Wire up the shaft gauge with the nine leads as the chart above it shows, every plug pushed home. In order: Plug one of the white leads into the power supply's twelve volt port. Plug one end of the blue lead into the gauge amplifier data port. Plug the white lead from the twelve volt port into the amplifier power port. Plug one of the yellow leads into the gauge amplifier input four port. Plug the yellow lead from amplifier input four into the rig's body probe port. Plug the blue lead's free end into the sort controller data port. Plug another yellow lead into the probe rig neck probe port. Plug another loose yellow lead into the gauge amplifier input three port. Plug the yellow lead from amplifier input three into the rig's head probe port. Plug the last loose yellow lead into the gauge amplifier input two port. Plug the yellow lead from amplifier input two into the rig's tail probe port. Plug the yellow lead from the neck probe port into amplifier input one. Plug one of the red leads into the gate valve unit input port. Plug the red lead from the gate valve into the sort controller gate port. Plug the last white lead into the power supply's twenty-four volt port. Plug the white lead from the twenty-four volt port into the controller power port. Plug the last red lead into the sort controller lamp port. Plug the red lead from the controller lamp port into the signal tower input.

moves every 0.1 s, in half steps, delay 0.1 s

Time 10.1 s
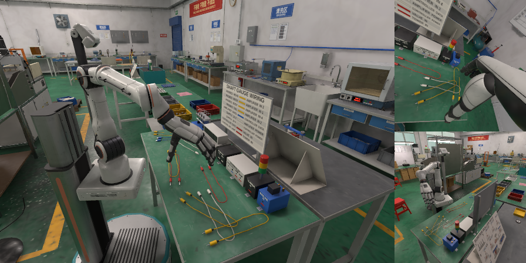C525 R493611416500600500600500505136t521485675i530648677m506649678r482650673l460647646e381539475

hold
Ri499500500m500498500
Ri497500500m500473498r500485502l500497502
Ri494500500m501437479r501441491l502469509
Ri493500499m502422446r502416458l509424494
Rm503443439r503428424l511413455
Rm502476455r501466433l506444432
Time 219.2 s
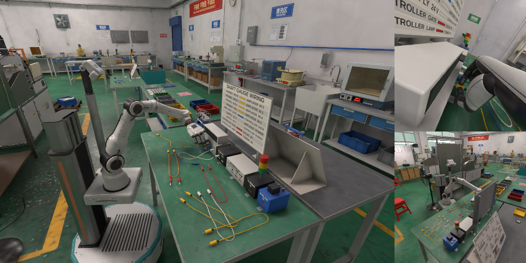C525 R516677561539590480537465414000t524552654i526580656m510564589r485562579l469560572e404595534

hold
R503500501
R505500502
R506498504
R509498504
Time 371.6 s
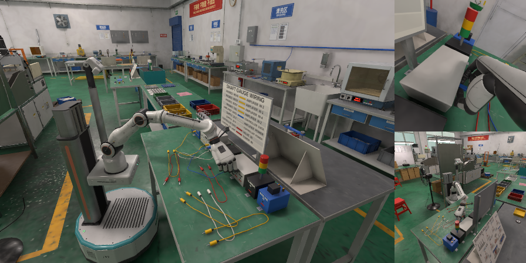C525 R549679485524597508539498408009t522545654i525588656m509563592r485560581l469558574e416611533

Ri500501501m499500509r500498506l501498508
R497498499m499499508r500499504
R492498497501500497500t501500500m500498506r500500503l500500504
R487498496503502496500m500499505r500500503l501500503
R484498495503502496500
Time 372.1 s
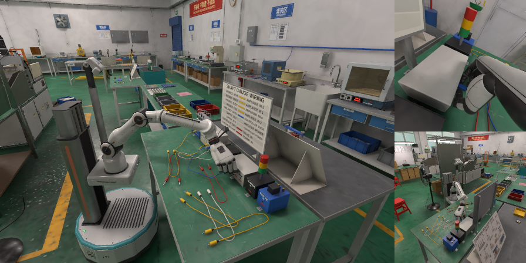C525 R549679485525596509539498408009t524545654i525589657m509561603r486558588l469556582e415610533

R486500494503500496500r500500503
R489500496501500497500r500500503l500500501
Rr500500503
hold
Rt500502500i500496499
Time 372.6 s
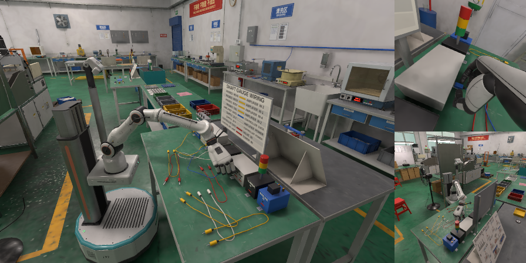C525 R546679484527596510538499408009t524545654i525589657m509562605r486557593l469556584e412607532

Rt500504500i500494499
hold
Rt500503500i501495500
Rt500502500i501495500
Rt500502500i501495500
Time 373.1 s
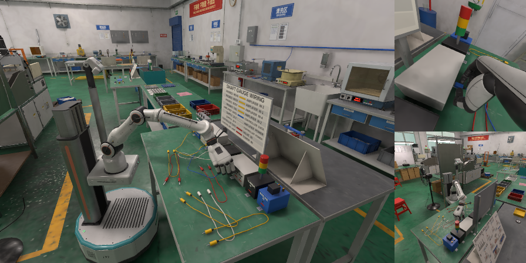C525 R546679484527596510538499408002t524549654i526583657m509562605r486557593l469556584e412607532

Rt500499500i500499500
Rt501505497i501494496m500500498r500500498l501500498
Rt502512494i502488493m500500495r500500496l501501496
Rt502516492i503484491r500500496
Rm500500495r500500496l501501496
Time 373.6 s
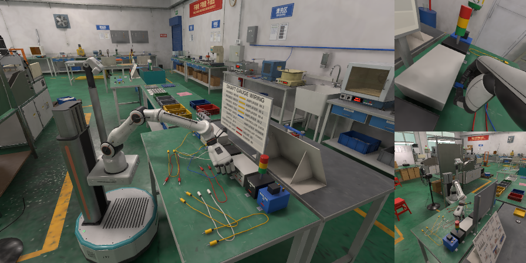C525 R546679484527596510538499408000t525551653i526580656m509562602r486557590l470556582e412607532

Rt502516493i503484492m500500496r500500496l501501497
Rm500500496r500501496l501501497
Rm500500496r500501496l500501497
Rm500500496r500501496l500501497
Rm500500496r500501496l500501497
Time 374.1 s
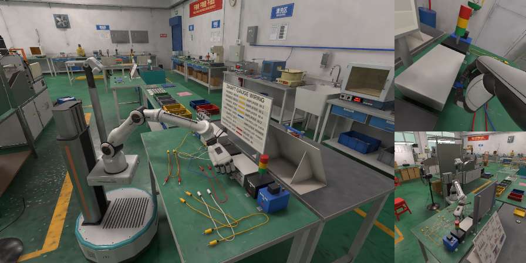C525 R546679484527596510538499407000t525552654i528580656m509562595r486558584l470558576e412607532

Rm500500496r499501496l500501497
R501496502
R502496504i501485491m500501497r499502498l500500498
R503496505
R504496507t502514494i502485492m500502498r500502499l500500499
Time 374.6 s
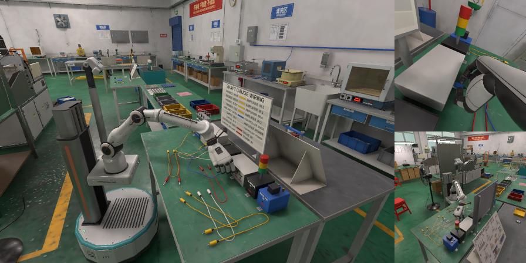C525 R547679484527596510538499407000t524552654i526580656m509563590r485560580l469559573e412608532

R504496507
R506496508
R508496512
R509496513
R512496514t504513494i501485492
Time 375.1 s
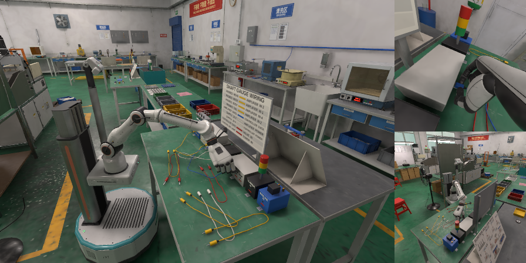C525 R547679484527596510537499407000t523552653i527581656m509564589r486561579l468559572e413608532

R513496516
R513496518
R512498514
R509496513t502513494
hold
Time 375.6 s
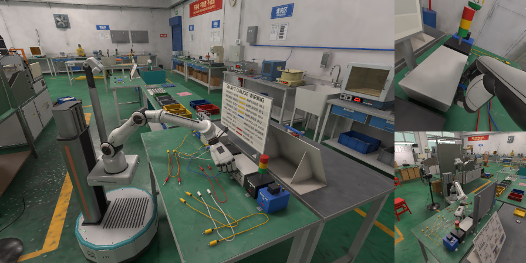C525 R549679486527596510538499407000t524552653i526581657m509564589r486561579l468559572e414609533

R505498511
hold
hold
R505498511t502512495i503485492
R508498512t502511495i503486492
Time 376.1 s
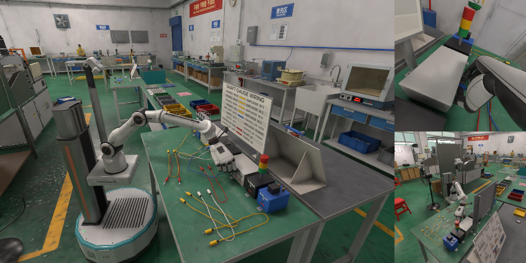C525 R549679486527596510537499407000t523552653i526581657m509564589r486561579l468559572e415610533

hold
Rt503510496i503486493
R500496504
R493496499500500500500t502507497i502490495
R493496499t500503499i500496498
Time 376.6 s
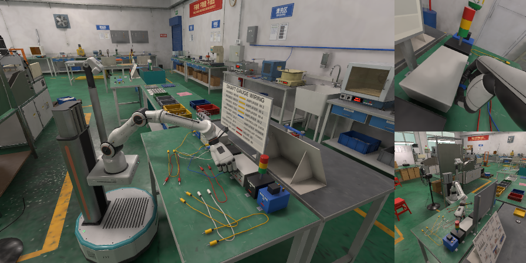C525 R549679486527596510537499407000t523552653i526581657m509564589r486561579l468559572e414610533

Rt499500500i499500500
Rt499499500i499501500
Rt499498499i500501499
Rt500497499i500502499
Rt500494500i500505499m500499503r500499502l500499502
Rt501495501i499505499m500499508
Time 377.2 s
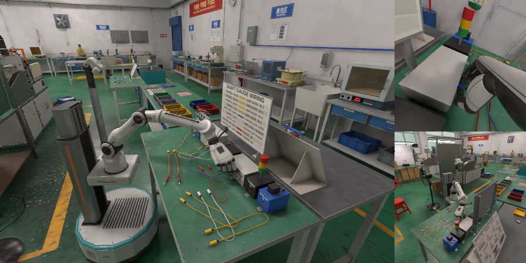C525 R549679486527596510538499407004t522549653i525585657m509564589r486561579l468559572e414609533

Rt501497501m500499508r500497508l501497507
Rt502499501i500501500m500500509r500498506l501499504
R497494499m500500508l502498508
R487476496500498500500m500500503r500500503l501499506
R471454496500492500500i500499500m500500503r500500503
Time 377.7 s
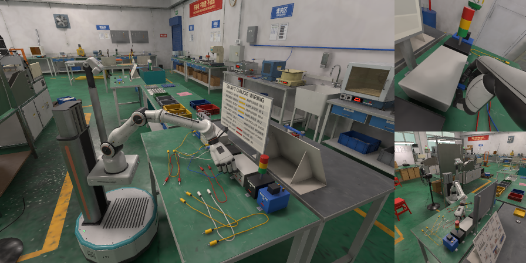C525 R549678485527596510538499407010t524545654i525589656m509562602r486558587l469556580e413608532

R450440512502476499500m500500503r500500503
R434444533503460501500m500500503r500500503l501500501
R421462548503452501500m500500502r500500503l501500501
R414482561503450501500m500500501
R412496565504448503500r500499502
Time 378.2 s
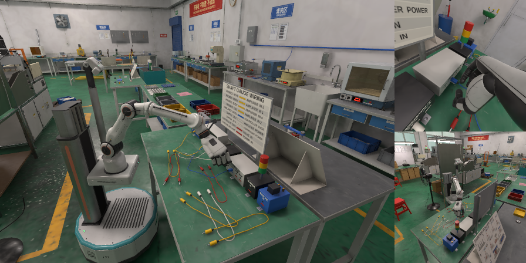C525 R533666493522596518564500423009t524545654i525589656m509562604r486558592l470556584e392593535

R410498565504448503500
R412498565504448503500
R410498565504448504500
R412498565504448504500
R413500564504450504500
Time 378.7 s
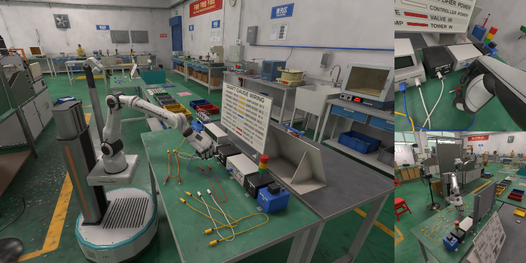C525 R508666512510596527592502461009t524545654i525589656m509562605r486557594l470556585e373585539

R412500566503448505500
R412498566503448505500
R414498565503448505500
R412500566503448505500
R413500568504448507500
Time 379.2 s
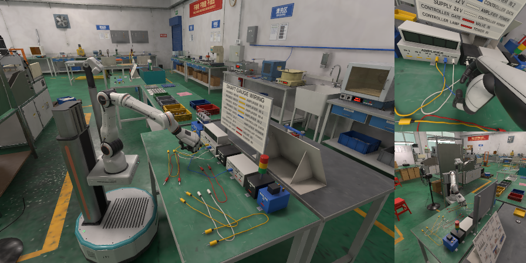C525 R484666529495596527600504507009t524545654i525589656m509562605r486557594l470556585e360582544

R415500567504450507500
R426504557503456505500
R438508547503464505500
R458514532503474505500
R476518519503484505500
